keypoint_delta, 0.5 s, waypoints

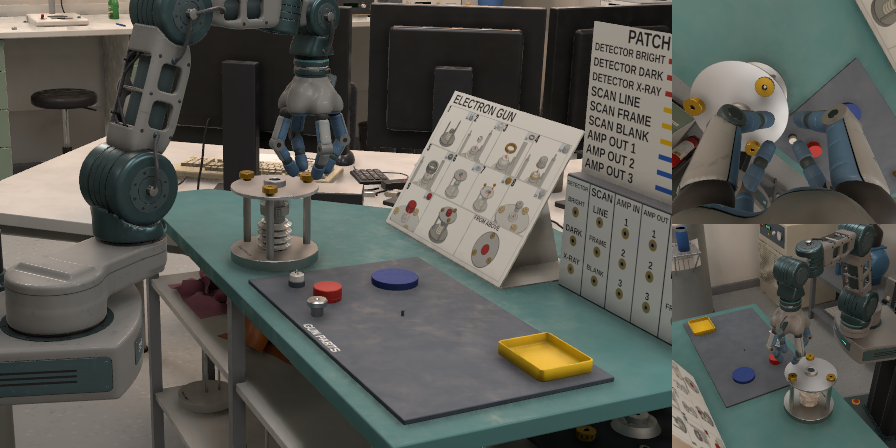R -39 441 1806, -1 100 -1, 43 -1 -90, 41, tips 0 -30 157, 30 0 157, 0 30 158, -30 0 157. Base. Camera 625, 0 29 96, 100 -2 0

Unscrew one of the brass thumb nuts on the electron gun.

R494501562530499513475500492t500500500i500500500m500500500r501500500 B500500500
